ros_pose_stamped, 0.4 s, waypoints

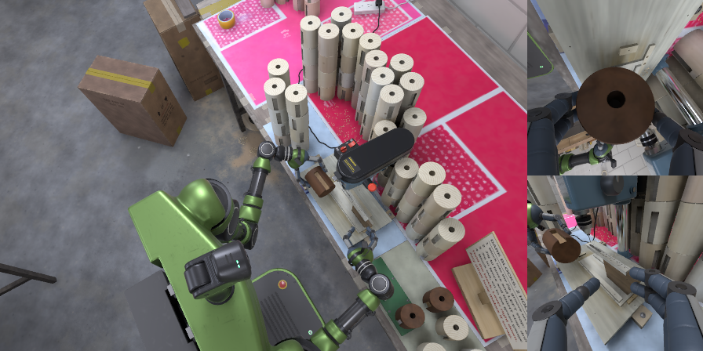R 506 53 877, 58 72 -38, 78 -63 0, 40, tips 0 -29 145, 12 28 146, -12 28 146. L 494 343 848, 30 -71 -64, 91 1 42, 74, tips 0 46 145, 12 -46 146, -12 -45 146. Base. Camera 153 -191 2319, 10 41 -91, 86 -49 -13
right_pose: {position: {x: 0.5058, y: 0.0534, z: 0.8773}, orientation: {x: -0.749, y: -0.358, z: -0.501, w: 0.242}}
right_gripper: {position: 0.0397}
right_thumb: {thumb_x: 0.0000, thumb_y: -0.0291, thumb_z: 0.1453}
right_index: {index_x: 0.0115, index_y: 0.0275, index_z: 0.1461}
right_middle: {middle_x: -0.0115, middle_y: 0.0279, middle_z: 0.1464}
left_pose: {position: {x: 0.4940, y: 0.3432, z: 0.8483}, orientation: {x: 0.693, y: 0.583, z: -0.122, w: 0.406}}
left_gripper: {position: 0.0743}
left_thumb: {thumb_x: 0.0000, thumb_y: 0.0457, thumb_z: 0.1449}
left_index: {index_x: 0.0115, index_y: -0.0462, index_z: 0.1465}
left_middle: {middle_x: -0.0115, middle_y: -0.0454, middle_z: 0.1464}
base: {forward: 0.0000, left: 0.0000, turn_left: 0.000}

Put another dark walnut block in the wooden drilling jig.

right_pose: {position: {x: 0.5058, y: 0.0533, z: 0.8774}, orientation: {x: -0.749, y: -0.358, z: -0.501, w: 0.242}}
right_gripper: {position: 0.0399}
right_thumb: {thumb_x: 0.0000, thumb_y: -0.0291, thumb_z: 0.1451}
right_index: {index_x: 0.0115, index_y: 0.0274, index_z: 0.1461}
right_middle: {middle_x: -0.0115, middle_y: 0.0277, middle_z: 0.1464}
left_pose: {position: {x: 0.5545, y: 0.3409, z: 0.8154}, orientation: {x: 0.692, y: 0.571, z: -0.137, w: 0.419}}
left_gripper: {position: 0.0595}
left_thumb: {thumb_x: 0.0000, thumb_y: 0.0128, thumb_z: 0.1383}
left_index: {index_x: 0.0115, index_y: -0.0199, index_z: 0.1426}
left_middle: {middle_x: -0.0115, middle_y: -0.0181, middle_z: 0.1424}
base: {forward: 0.0000, left: -0.0001, turn_left: 0.000}
